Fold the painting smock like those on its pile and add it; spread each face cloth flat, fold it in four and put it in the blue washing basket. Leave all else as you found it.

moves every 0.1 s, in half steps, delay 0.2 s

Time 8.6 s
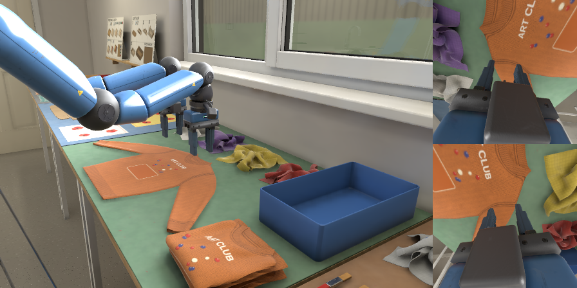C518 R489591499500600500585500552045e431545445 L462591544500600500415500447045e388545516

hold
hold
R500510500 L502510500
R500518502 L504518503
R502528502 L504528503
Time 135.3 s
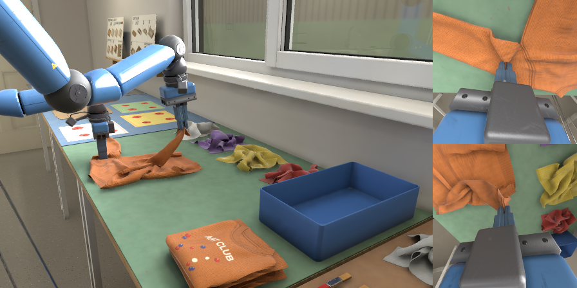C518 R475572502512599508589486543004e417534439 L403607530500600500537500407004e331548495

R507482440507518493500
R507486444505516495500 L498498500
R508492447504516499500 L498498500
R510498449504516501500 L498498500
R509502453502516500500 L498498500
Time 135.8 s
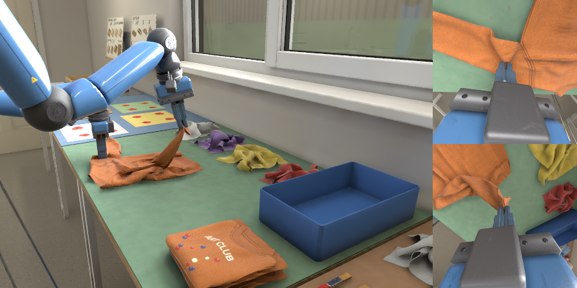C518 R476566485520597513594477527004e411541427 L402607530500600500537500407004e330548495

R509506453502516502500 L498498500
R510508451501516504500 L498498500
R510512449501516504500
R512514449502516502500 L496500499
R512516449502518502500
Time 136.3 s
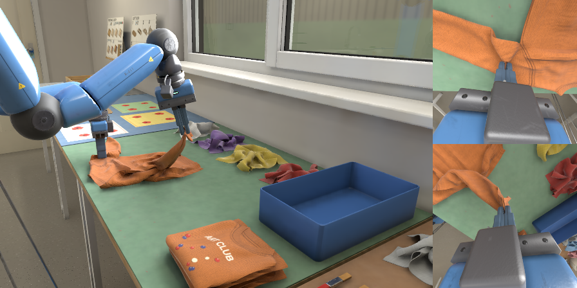C518 R479567471520597512597479511004e409543421 L402606530500600500537500407004e330548495

R512518449501518504500 L498498500
R512520451501516504500 L498498500
R511520453501516504500
R513520457499516504500
R512520459499514504500
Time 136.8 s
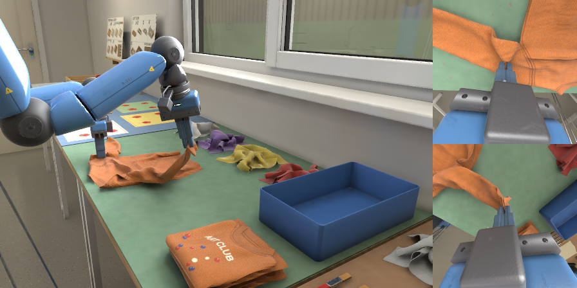C518 R483572457518598511598482495004e407544415 L401606530500600500537500407004e329548495

R510522461499512504500
R510522465499512504500
R511524467499512506500
R511526469499512506500
R511530469499512506500
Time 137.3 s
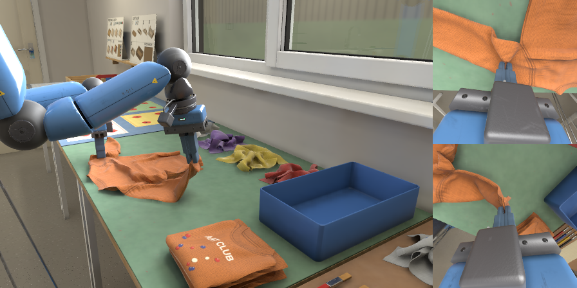C518 R486578446515598509598486483004e407545412 L401606530500600500537500407004e329548495

R509534469497512506500
R509536469497512508500
R511538471497512508500
R510540473495510507500
R510540475495510507500
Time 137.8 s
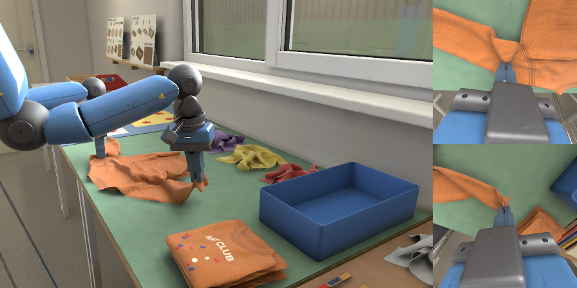C518 R489587438510599506596492472004e408545410 L401606530500600500537500407004e329548495

R508536475497510508500
R507532479497508506500
R507528483497506504500
R504524485497506504500
R504518490497504504500
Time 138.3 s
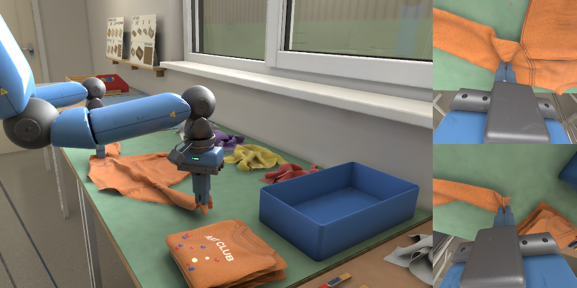C518 R491598431503600502593498463004e412543410 L401606530500600500537500407004e329548495

R503510494
hold
R500500500500502500500
hold
hold
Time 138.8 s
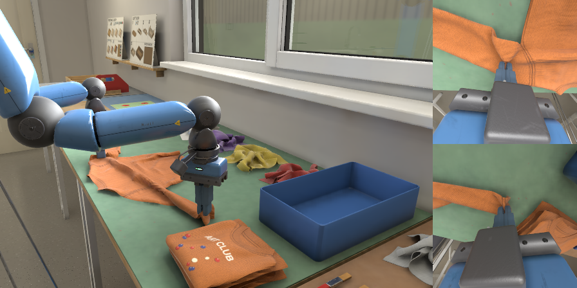C518 R492602428500600500592500461004e414543410 L401606530500600500537500407004e329548495

R501500504500498500500
R505502509
R508504515500496500500
R509506522500494500500
R510506524500494500500
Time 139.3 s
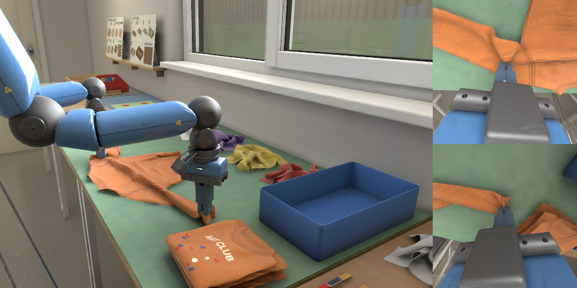C518 R493602429500600500592500461004e415543410 L401606530500600500537500407004e329548495

R510506526500494500500
R510506526500494500500
R510506524502494500500
R507504517
R504502511500498500510
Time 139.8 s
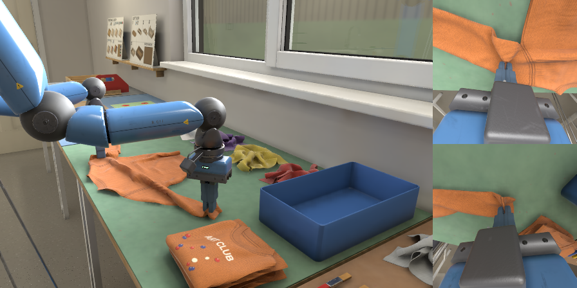C518 R496604436500600500594500467004e419541413 L401606530500600500537500407004e329548495

R503500507500498500506
hold
hold
R500500498500500500507
hold
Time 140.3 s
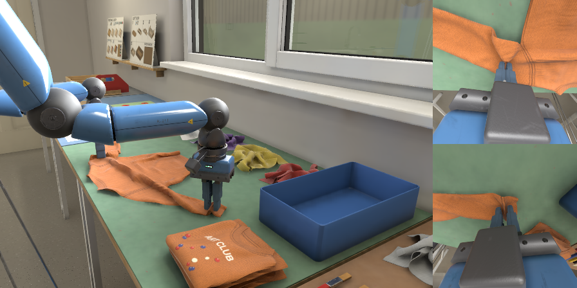C518 R497605439500600500595500469014e421540414 L401606530500600500537500407004e329548495

hold
hold
hold
hold
R498498500500500500509
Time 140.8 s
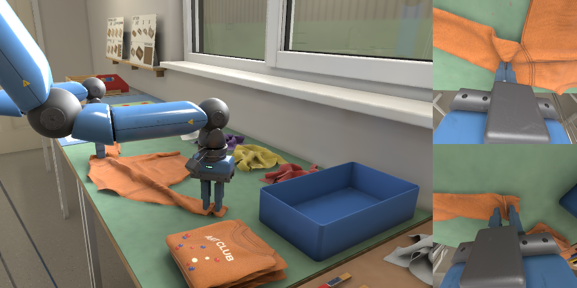C518 R497605439500600500595500469021e421540414 L401606530500600500537500407004e329548495

hold
R500500500
hold
R500498500
R498494502500502500500
R494488501500506500503
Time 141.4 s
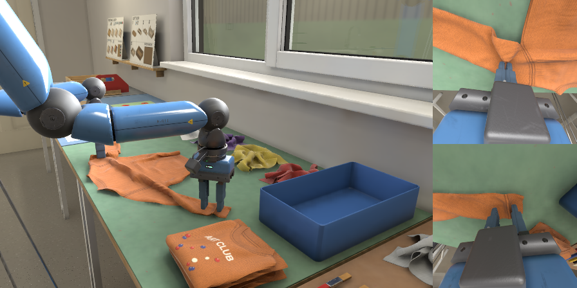C518 R497605439500600500595500469030e421540414 L401606530500600500537500407004e329548495

R490480500500508500500
R488474502500510500505
R485472504500512500500
R483472503500514500500
R481478503500514500500
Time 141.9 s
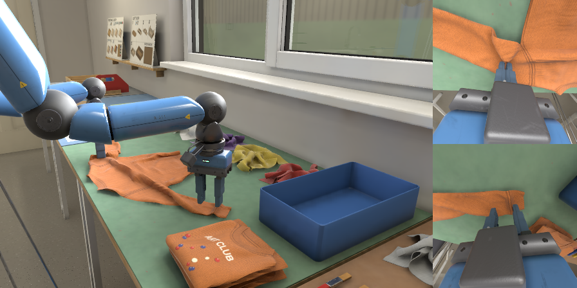C518 R495602439500600500594500465035e419541414 L401606530500600500537500407004e329548495

R479484505500514502500
R477492506500514502500
R472498510500514500500
R463502514500514500500
R456502519500514500500
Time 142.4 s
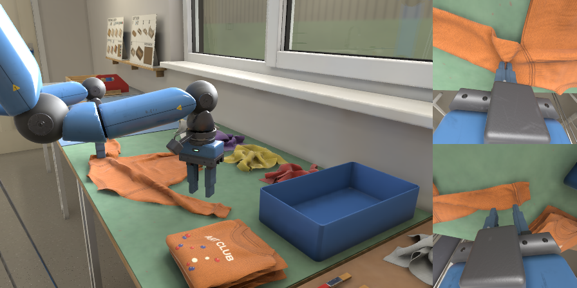C518 R490596440500600500587500451035e415542413 L401606530500600500537500407004e329548495

R450502523500514500500
R448502524500514500500
R445502526500516500500
R445502526500516500500
R448502524500512502500
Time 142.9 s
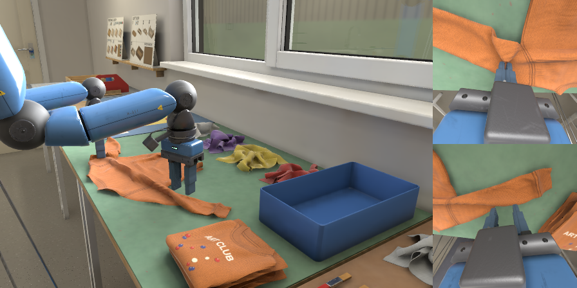C518 R477596446500600500580500440035e405545412 L401606530500600500537500407004e329548495

R452502525502512502500
R458502522502510500500
R465502517500508500500
R476500512500506500500
R485500508500504500500
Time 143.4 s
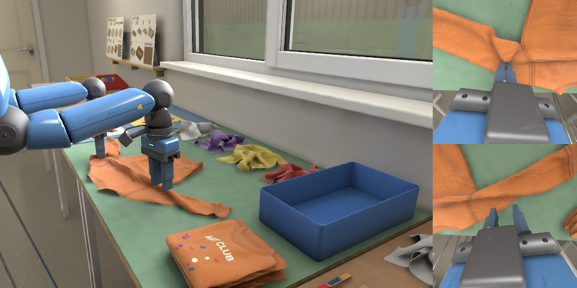C518 R464597453500600500572500430035e397547410 L401606530500600500537500407004e329548495

R493500505
R498500502
hold
hold
R500504500
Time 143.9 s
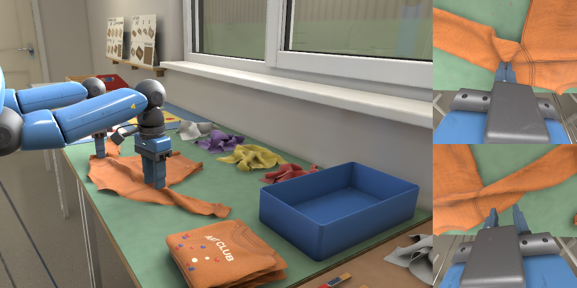C518 R460597455500600500569500428035e395547409 L401606530500600500537500407004e329548495

R498508502
R498514502
R498520502
R498524502
R497524504
R495524503
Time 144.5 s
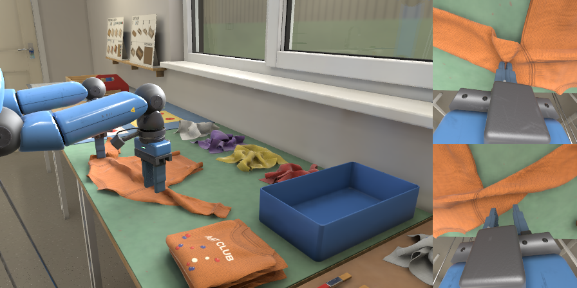C518 R459600455500600500569500428035e394547409 L401606530500600500537500407004e329548495

R497522504
R498516502
R500510502
hold
hold
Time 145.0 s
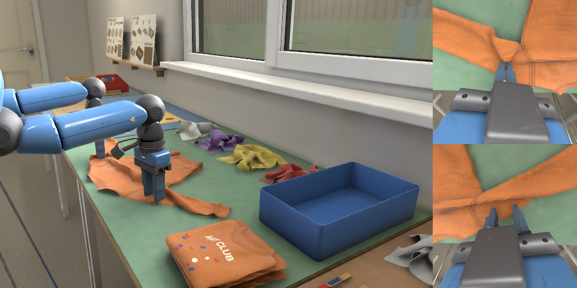C518 R459607456500600500569500428035e394547409 L401606530500600500537500407004e329548495

hold
hold
R500502500
hold
hold
R498502500500500500493
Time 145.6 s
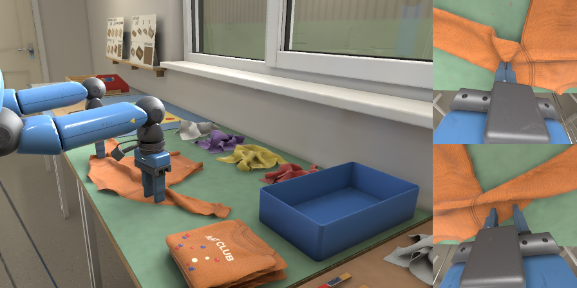C518 R459608456500600500569500428035e394547409 L401606530500600500537500407004e329548495

R496502501
R495502505500500500490
R495502505500500500490
R495502505500500500490
R495502505
R495502505500500500494
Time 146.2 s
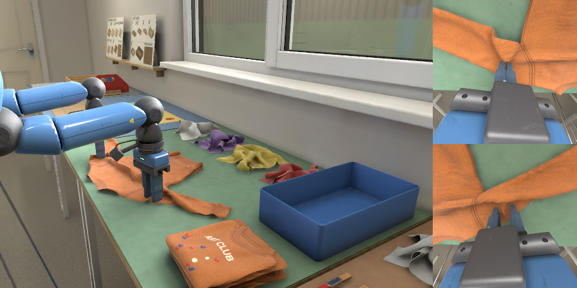C518 R458608457500600500569500428018e394547409 L401606530500600500537500407004e329548495

R495502505
R495504505500500500495
R493504505
hold
R498502502 L500500502
